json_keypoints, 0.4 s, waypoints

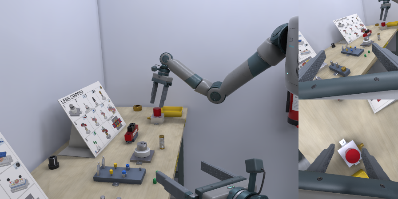R 674 -474 124, 25 11 -96, 63 -77 7, 74. L 578 428 199, 56 -83 -7, -83 -55 -11, 128. Base. Camera 615 1039 551, 7 -96 -26, -100 -6 -5
{"right": {"points": [644.8, -487.5, 239.5, 644.7, -438.0, 120.5, 704.1, -510.5, 127.4]}, "left": {"points": [511.4, 527.8, 207.8, 516.8, 387.8, 191.4, 639.5, 469.0, 207.4]}, "base": [0.0, 0.0, 0.000]}

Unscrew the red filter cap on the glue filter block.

{"right": {"points": [673.7, -498.6, 232.0, 638.4, -467.3, 112.0, 709.1, -529.3, 111.9]}, "left": {"points": [511.3, 528.2, 206.9, 516.7, 388.3, 190.5, 639.4, 469.4, 206.7]}, "base": [0.1, -0.4, 0.000]}
